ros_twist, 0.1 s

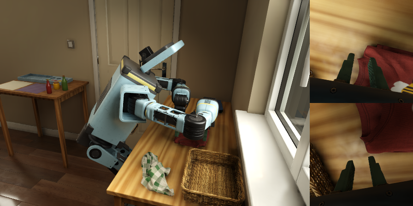R 466 -256 849, -5 -13 -99, 38 91 -14, 29. L 318 -186 845, -6 -12 -99, 41 90 -13, 29. Base. Camera 3 -1342 1508, 14 92 -37, 99 -14 3

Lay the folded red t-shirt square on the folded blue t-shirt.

right_twist: {linear: {x: 0.000, y: 0.000, z: 0.000}, angular: {x: 0.00, y: 0.00, z: 0.00}}
right_gripper: {position: 0.029}
left_twist: {linear: {x: 0.000, y: 0.000, z: 0.000}, angular: {x: 0.00, y: 0.00, z: 0.00}}
left_gripper: {position: 0.029}
cmd_vel: {linear: {x: 0.059, y: 0.120}, angular: {z: -0.11}}
